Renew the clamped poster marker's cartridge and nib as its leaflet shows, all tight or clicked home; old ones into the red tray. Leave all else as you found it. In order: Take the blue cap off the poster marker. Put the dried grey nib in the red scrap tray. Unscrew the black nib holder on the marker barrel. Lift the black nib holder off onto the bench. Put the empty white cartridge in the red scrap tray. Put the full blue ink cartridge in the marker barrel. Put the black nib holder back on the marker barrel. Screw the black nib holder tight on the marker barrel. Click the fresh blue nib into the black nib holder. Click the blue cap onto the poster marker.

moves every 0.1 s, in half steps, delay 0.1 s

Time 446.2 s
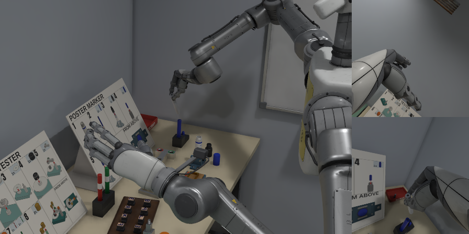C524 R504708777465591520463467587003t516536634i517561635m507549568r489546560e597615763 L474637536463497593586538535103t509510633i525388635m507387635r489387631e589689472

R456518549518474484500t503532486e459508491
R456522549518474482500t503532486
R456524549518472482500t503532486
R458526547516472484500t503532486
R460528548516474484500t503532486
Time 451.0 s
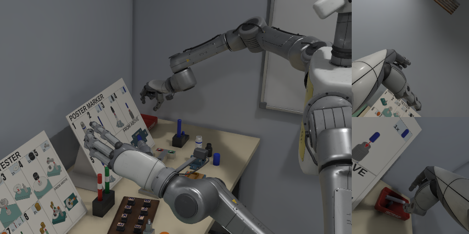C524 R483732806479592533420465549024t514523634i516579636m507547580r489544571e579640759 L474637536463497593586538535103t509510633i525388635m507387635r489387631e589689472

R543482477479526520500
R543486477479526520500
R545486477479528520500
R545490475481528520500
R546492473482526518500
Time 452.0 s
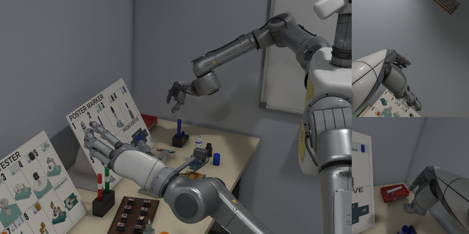C524 R506726793456588515470470590024t514523634i516579636m507547580r489544571e604637766 L474637536463497593586538535103t509510633i525388635m507387635r489387631e589689472

R546500473480528518500
R546502473480526518500
R544504473481526520500
R544508471481526520500
R544508471479526520500e512498501
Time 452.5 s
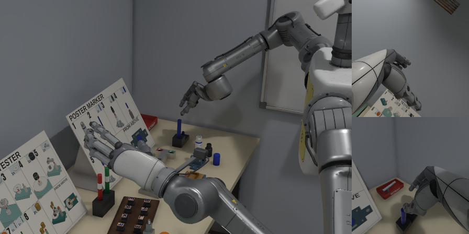C524 R517726785443581512498484599024t514523634i516579636m507547580r489544571e612636767 L474637536463497593586538535103t509510633i525388635m507387635r489387631e589689472

R540514471480526518500
R531520474482526518500
R518516482489516511500
R507504493496506503500
hold
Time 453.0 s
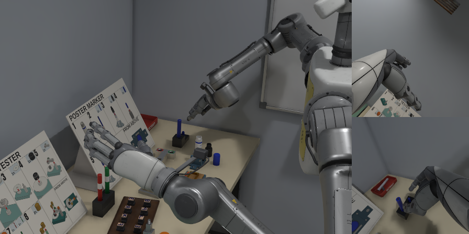C524 R524729779435574513519500598024t514523634i516579636m507547580r489544571e614637767 L474637536463497593586538535103t509510633i525388635m507387635r489387631e589689473

hold
R502498500
hold
R500500500
hold
R500498500
hold
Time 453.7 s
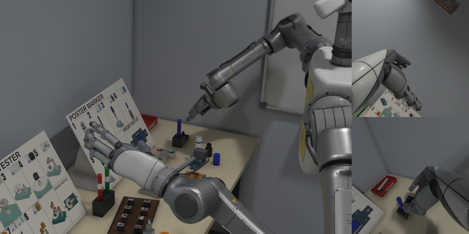C524 R524730780435575513519500598024t514523634i516579636m507547580r489544571e614637767 L474637536463497593586538535103t509510633i525388635m507387635r489387631e589689473

hold
R486512502i500498500
R469526506t501504501i500495500
R463532506i500495500
R467528506t501504500i500494500
R477518503t501505500i500494500
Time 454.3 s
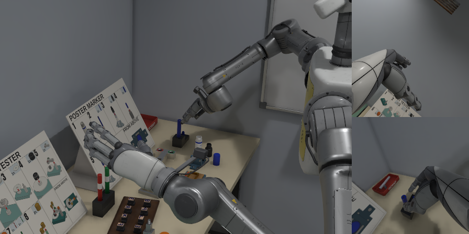C524 R517735781435575513519500598018t514526635i517574636m507547580r489544571e610643766 L474637536463497593586538535103t509510633i525388635m507387635r489387631e589689472

R488510501t501505500i500494500
R496504500t501504500i500494500
Rt501505500i500494500
Rt501505500i501494500
Ri501494500
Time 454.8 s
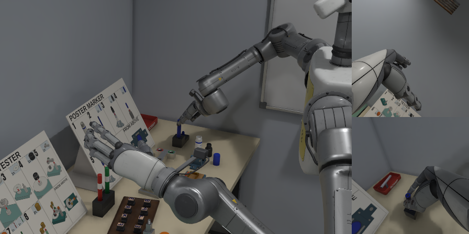C524 R514737781435575513519500598007t516533634i517565636m507547580r489544571e607646766 L474637536463497593586538535103t509510633i525388635m507387635r489387631e589689472

Rt500501500i500497500
Rt501512496i502487495m500500499r500500499
Rt503525491i505476489m500500496r500500497
Rt504534485i506468483
R500496500t504533485m500500497r500500497
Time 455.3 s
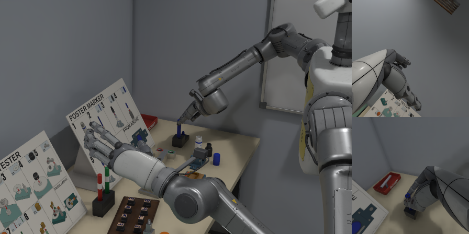C524 R514738781435575513519500598003t516535634i517561635m507547578r489544569e607646766 L474637536463497593586538535103t509510633i525388635m507387635r489387631e589689472

R500486500t504533485m500500497r500500497
R502470500t504533486m500500497r500500497
R502454498t504532486i506468483m500500497r500500497
R502440496t504532486m500500497r500501497
R505430495t504533486m500500497r500501497
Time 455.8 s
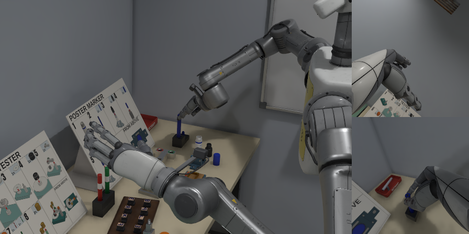C524 R514730781435575513519500598002t516536634i518561635m507548573r489544564e608643766 L474637536463497593586538535103t509510633i525388635m507387635r489387631e589689472

R508424487498502500500t504533486m500500497r500501497
R516420470498504500500t504533486m500500497
R522420454t504533486m500501497r500501499
R530432439500502500500t504533486r499502499
R535446426500504500500t504533486
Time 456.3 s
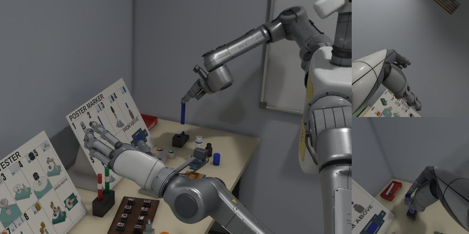C524 R518710774435575514521500598003t516536634i517561635m507548568r489546561e614630767 L474637536463497593586538535103t509510633i525388635m507387635r489387631e589689473

R542462418t504533486
R542476416500502500500t504533486
R542490416500504500500t504533486e480508500
R538502420t504533486
R530516435500502500500t504533486
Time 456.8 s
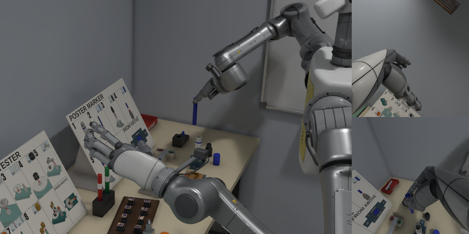C524 R529703753435575516524500597003t516536634i517561635m507549568r488547560e614627766 L474637535463497593585538535103t509510633i525388635m507387635r489387631e589689473

R521524458500502500500t504533486
R511518479t504533486
R505506493t504533486
Rt504533486
Rt504533486
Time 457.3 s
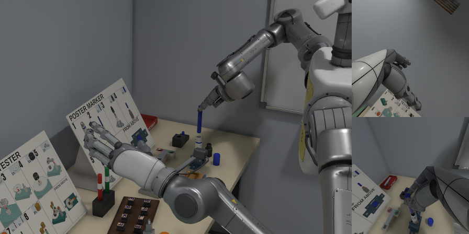C524 R532707745436575517525500597003t516536634i517561635m507549568r488547560e609633767 L474637536463497593586538535103t509510633i525388635m507387635r489387631e589689472

R502500500t504533486
R502508502t504533486
R504516502t504533486
R504518500t504533486
R504516500t504533486
R502516500t504533486
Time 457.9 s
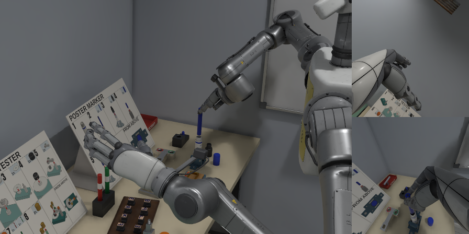C524 R532710745436575517525500597003t516536634i517561635m507549568r488547560e609634767 L474637535463497593586538535103t509510633i525388635m507387635r489387631e589689472

R502514498t504533486
Rt504533486
Rt504533486
Rt504533486
Rt504533486
R502502500t504533486
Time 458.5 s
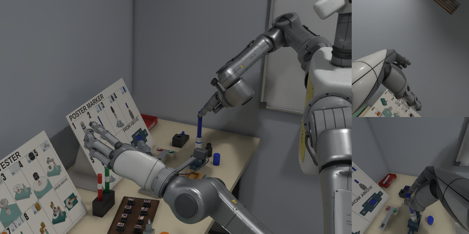C524 R533712745436575517525500597003t516536634i517561635m507549568r488547560e608637767 L474637535463497593586538535103t509510633i525388635m507387635r489387631e589689472

R502520500t504533486
R502540500t504533486
R502556500t504533486
R502566500t504533486
R502564500t504533486e483542494
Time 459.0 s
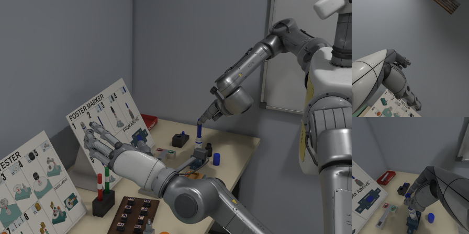C524 R533722745436575517525500597003t516536634i517561635m507549568r488547560e607642766 L474637535463497593586538535103t509510633i525388635m507387635r489387631e589689472

R502554498t504533486e468520494
R502538498t504533486e462500495
R502524500t504533486e464494494
Rt504533486e478490497
R502502500t504533486
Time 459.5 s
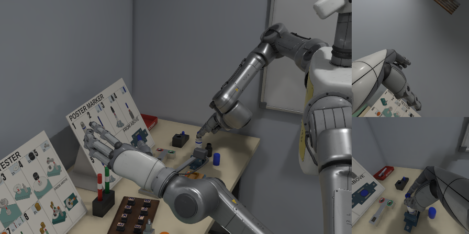C524 R533734745435574517525500597003t516536634i517561635m507549568r488547560e600647765 L474637535463497593586538535103t509510633i525388635m507387635r489387631e589689473

Rt504533486
Rt504533486
Rt503525490i505476489
Rt501509497i502491497
Rt500499500i500501500e490494499
hold
R502498500
